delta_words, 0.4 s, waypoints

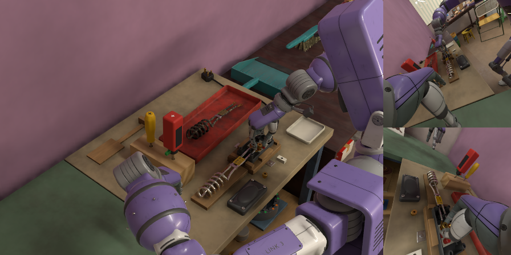R 230 1022 1151, 0 100 0, -99 0 -17, 4, tips 13 33 124, 15 61 125, 7 45 63, -10 43 56. L -37 943 830, -1 100 1, -49 0 -87, 66, tips 15 8 124, 16 -102 125, 6 -43 74, -10 -40 66. Base. Camera 1926, 1 64 77, 100 -2 0

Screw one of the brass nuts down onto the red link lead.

R left 1 ccw 37 open 4t500497500i500502500m500500499r500500499 L right 0 tipaway 0 close 1t500500500i500500500m500500500r500500500 B500500500
